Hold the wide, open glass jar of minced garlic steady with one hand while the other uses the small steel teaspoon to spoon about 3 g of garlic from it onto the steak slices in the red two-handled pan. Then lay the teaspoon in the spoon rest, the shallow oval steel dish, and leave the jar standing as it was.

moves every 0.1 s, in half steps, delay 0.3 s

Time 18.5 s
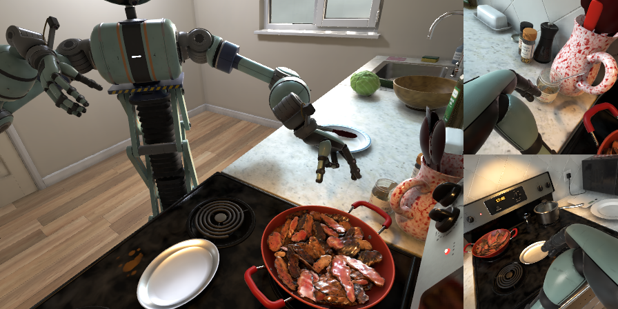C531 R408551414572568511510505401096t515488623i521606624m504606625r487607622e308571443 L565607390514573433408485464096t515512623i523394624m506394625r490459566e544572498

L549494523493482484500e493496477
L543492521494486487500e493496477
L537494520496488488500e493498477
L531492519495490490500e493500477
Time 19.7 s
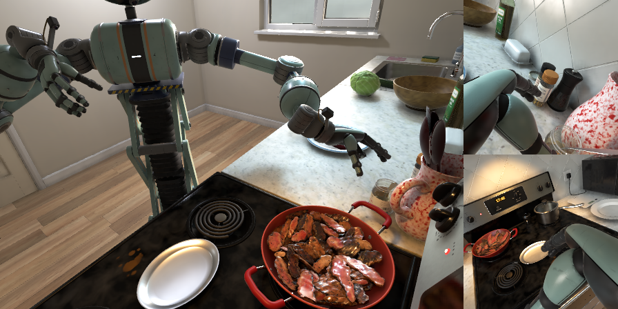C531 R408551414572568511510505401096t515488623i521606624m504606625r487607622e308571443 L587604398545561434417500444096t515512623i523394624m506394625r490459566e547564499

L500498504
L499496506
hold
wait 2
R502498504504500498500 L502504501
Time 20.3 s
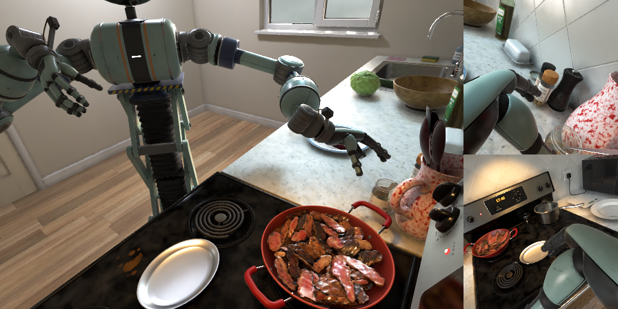C531 R408551414572568511510505401096t515488623i521606624m504606625r487607622e308571443 L587604398545561434417500444096t515512623i523394624m506394625r490459566e547564499

R504500505509500496500t500501500i500499500m500498500r500499500 L502512497t500498500i500504501m500502500
R509504505518502494500t500505502i500497501 L502520489t500499500i500503501m501500500
R512506507524502491500t500501500i500499500m500499500r500499500 L505526484500502500500t500492502i500506501m500506500r500500499
R515508509529502487500t500501501i500499501m500498500r500498500 L507532481t500495501i501502500m500501500
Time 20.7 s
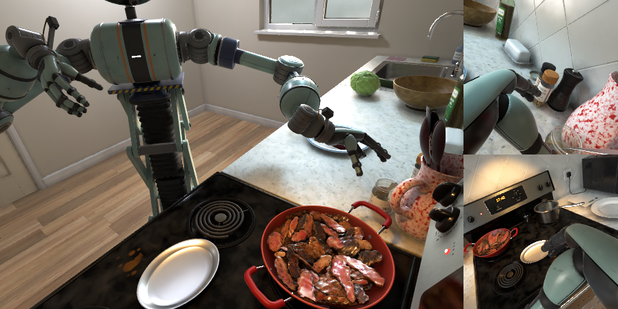C531 R409551414574566514510510401096t515489623i521605625m504605625r487606622e309571443 L587606397545561434417500444096t515511623i523397625m506395625r490459566e547565499

R515508509532502486500t500502501i500498501 L508534479501502498500t500493501i501505500m500504500
R517510510534502486500t500504501i500496501m500499500r500497500 L508532479t500496500i500504500m500505500
R517508510536502487500t500509502i500493501m500499500r500497500 L510526480498502499500t500496500i500505500m500505500r500500501
R517510510536502487500t500501500i500500499m500497500 L510522483t500497500i500504500m500505500
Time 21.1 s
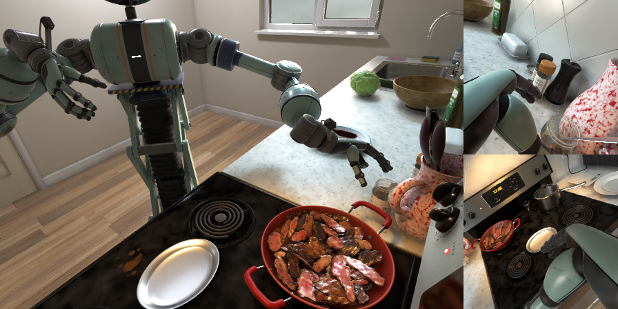C531 R412553416579555526510530405096t515491624i521602625m504603625r488604622e311574443 L589613392544561434417501445089t515504625i524402625m506398625r490459565e544569494

R517510510536502487500t500503501i500499500m500498500 L511518486t500496500i500504500m500505500
R516510512536502487500t500513502i500494502m500495501r500499500 L510514487m500505500
R516510512537502489500t500498500i500499500m500499500 L507510488t500496500i500502500m500502500r500500499
R517510510537504489500t500504500i500496500m500497500 L506506494t500487500i500507500m500506500r500500497
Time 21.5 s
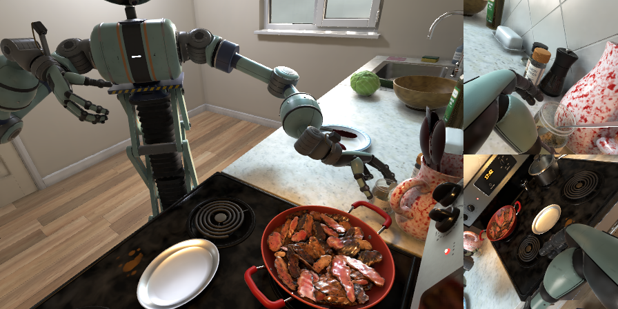C531 R416555418584538538513554417088t515497625i521599626m504601625r488601622e315578443 L591618387544560433416500446078t515499625i524408625m506405625r490459566e540572489

R517512510537504489500t500511501i500493501m500496500 L504504498t500498500i500502500m500503500r499500500
R516512512537504489500t500494498i500505499m500501500 Lt500498500i500503500m500505500r500500501
R516510512536502491500i500507499 L500500504t500503500i500504500m500506500
R516510512536502491500e528528503 Li500509500m500510500
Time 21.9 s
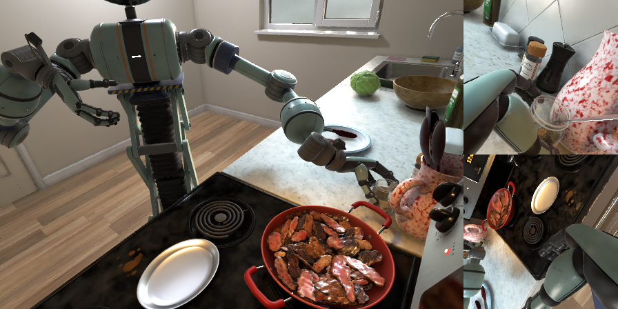C531 R420556419587522543516572432076t515504627i521593627m504598626r488601622e318583444 L592620385544560433416500446065t515491625i524413626m506410625r490459565e538573485

R517512510536504491500 Li500511500m500511500
R517512510537504492500 Lt500501500i500510500m500511500
R515510509537504492500 Lt500493500i500501500m500501500r500500499
R516510512537502492500 Lt501481498i499503499m500503498r500500497
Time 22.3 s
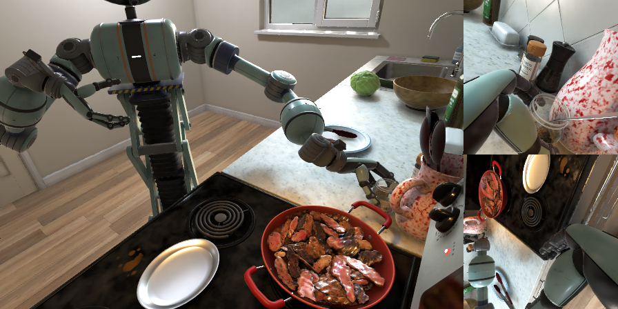C531 R423558421589504545520586453091t515494624i521600626m504600626r488601622e322589446 L592620385544560433416500446059t515494625i524420626m506420625r490459566e538574485

R514510511536502494500 Lt502469496i499507498m500507497
R514510511536504494500 Li499512498m500512496r500500497
R516512512536504494500 Lt502471495i499518497m500518496r500500497
R517510510538502495500
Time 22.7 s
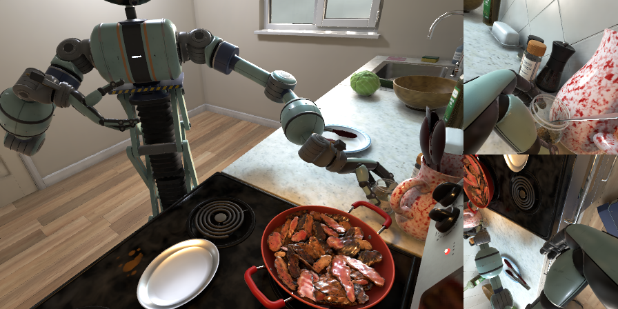C531 R427560423590485541524595482091t515493624i521600626m504600626r488601622e325593448 L592620385544560433416500446053t515489624i524421625m506420625r490459563e538574485

R517510510538502495500 Lr500500497
R516510512536502494500 Li498515497m499516496r500500497
R514512511538504495500
R514510511537502497500 Lt502470494r500499497
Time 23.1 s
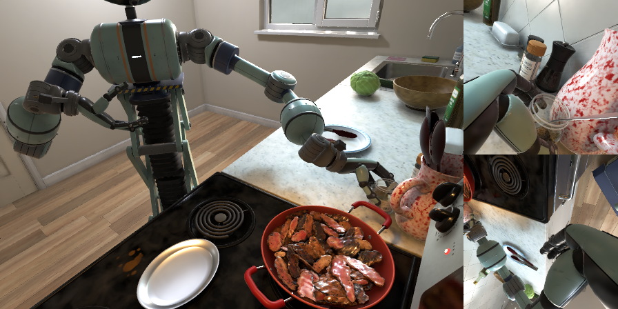C531 R431562424590472534527596506092t515493624i521600626m504600626r488601622e328598451 L592620385544560433416500446052t515490625i524423625m507422625r490459560e538574485

R516510512537502497500
R517510510537502497500
R515510509537502497500e528520512 Lr499499499
R515508509537502497500
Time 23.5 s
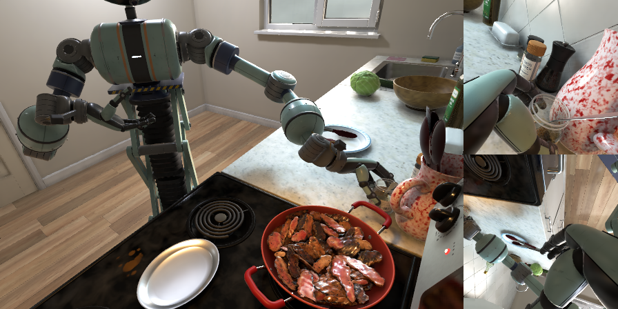C531 R434564425590462522530590532092t515493624i521600626m504600626r488601622e330603454 L592620385544560433416500446052t515490624i523423625m506422625r490458557e538574485

R515508509537502497500
R513508510533502499500
R511506509527500498500
R508504507520500498500
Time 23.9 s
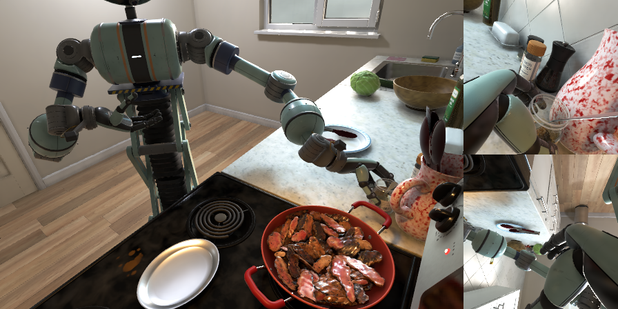C531 R438566426589455508533575558092t515493624i521600626m504600626r488601622e334608458 L593620385544560433416500446052t515490624i523423625m506422625r489458556e538574485

R506504506514502499500
R502500504507502500500
hold
hold
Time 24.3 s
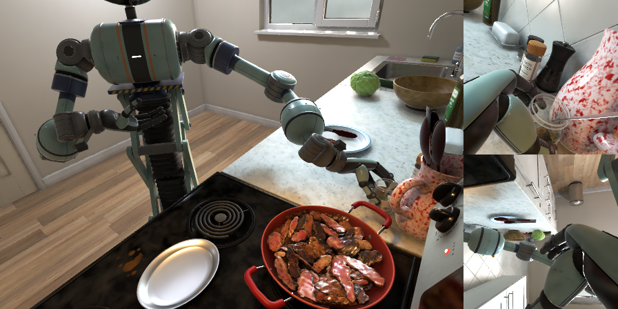C531 R439568427588453500534566567092t515493624i521600626m504600626r488601622e335610461 L593620385544560433416500446052t515490624i523423625m506422625r489458556e538574485

R500498504
hold
hold
hold
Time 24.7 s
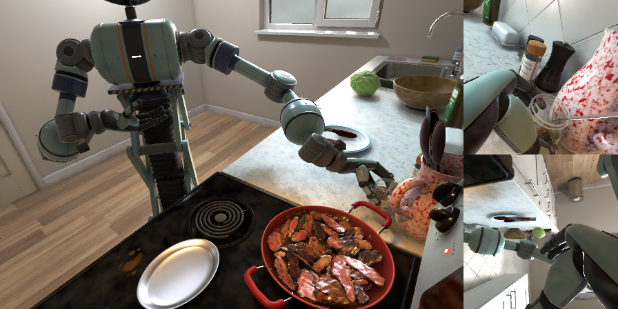C531 R439567427588453500535565567092t515493624i521600626m504600626r488601622e335610461 L592620385544560433416501446052t515490624i523423625m506422625r489458556e538574485

hold
hold
hold
hold
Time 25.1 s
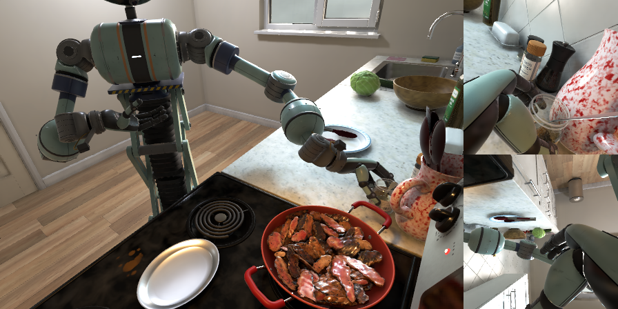C531 R439567427588453500535565567092t515493624i521600626m504600626r488601622e335610461 L592620385544560433416501446052t515490624i523423625m506422625r489458556e538574485

hold
hold
hold
hold
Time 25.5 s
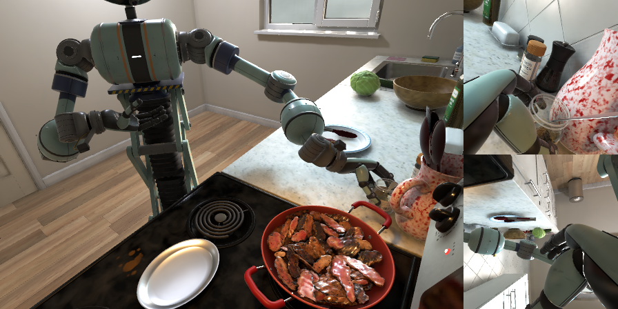C531 R439567427588453500535565567092t515493624i521600626m504600626r488601622e335610461 L592620385544560433416501446052t515490624i523423625m506422625r489458556e538574485

hold
hold
hold
hold
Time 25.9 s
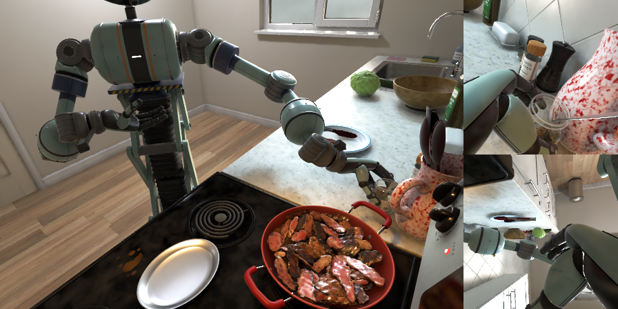C531 R439567427588453500534565567092t515493624i521600626m504600626r488601622e335610461 L592620385544560433416501446052t515490624i523423625m506422625r489458556e538574485

hold
hold
hold
hold
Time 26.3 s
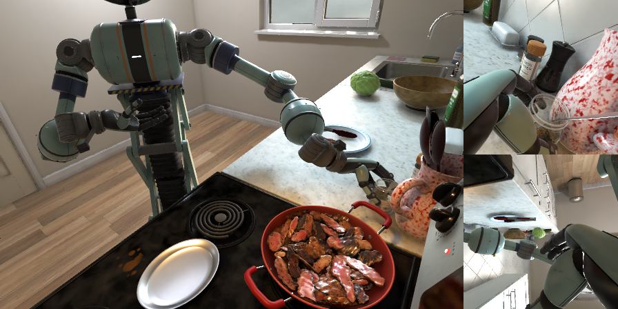C531 R439567427588453500535565567092t515493624i521600626m504600626r488601622e335610461 L592620385544560433416501446052t515490624i523423625m506422625r489458556e538574485

hold
hold
hold
hold
hold
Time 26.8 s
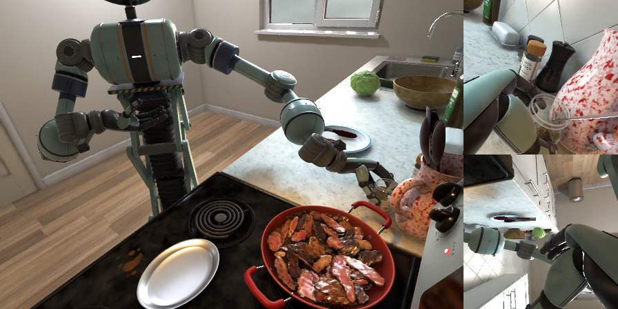C531 R439567427588453500535565567092t515493624i521600626m504600626r488601622e335610461 L592620385544560433416500446052t515490624i523423625m506422625r489458556e538574485

Lt501470495r500499500
hold
hold
hold
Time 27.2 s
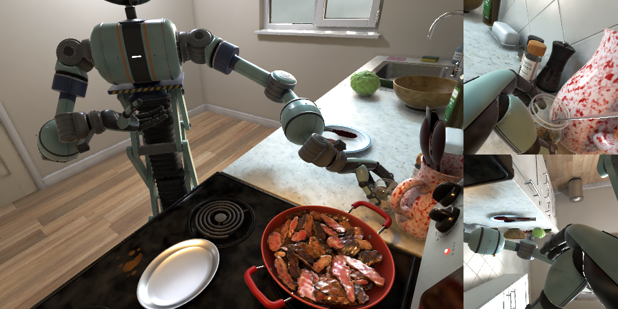C531 R439567427588453500535565567092t515493624i521600626m504600626r488601622e335610461 L592620385544560433416500446052t515490624i523423625m506422625r489457556e538574485

hold
R502500504504500500500 L496492507
R504502505512500500500 L494484510
R508504507519500500500 L493476515500502500500
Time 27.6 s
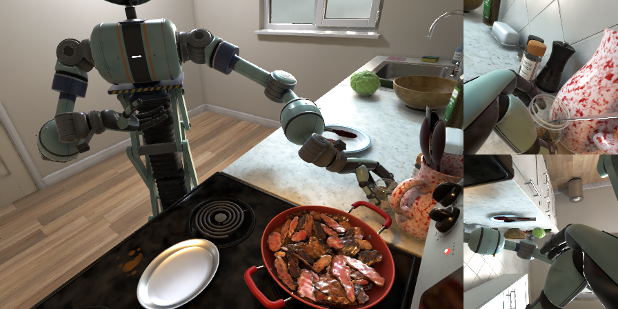C531 R439567427588453500535565567092t515493624i521600626m504600626r488601622e335610461 L592620385544560433416500446052t515490624i523423625m506422625r489457556e538574485

R509506508524500498500 L490470520
R512506507531500500500 L483466527499504502500e509484508
R514508508535500500500 L478464536499508502500
R515510509536500498500 L475466538500512500500
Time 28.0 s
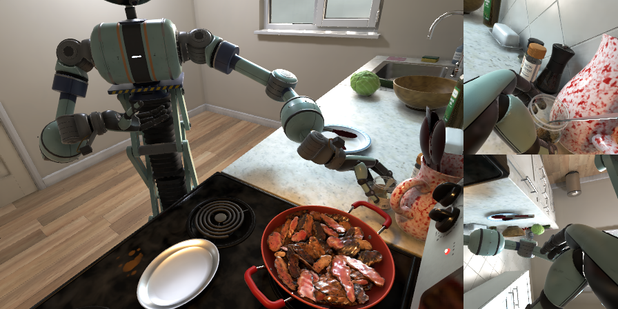C531 R441568427588453494535556575092t515493624i521600626m504600626r488601622e336612463 L591616387543561433416501446052t514490624i523423625m506422625r489457556e540572489

R515510509536500498500 L469474540500516500500
R516508508538500499500 L467480536500522500500
R515508507538500499500 L467486531502526501500
R515508507538500499500 L466492526502526501500
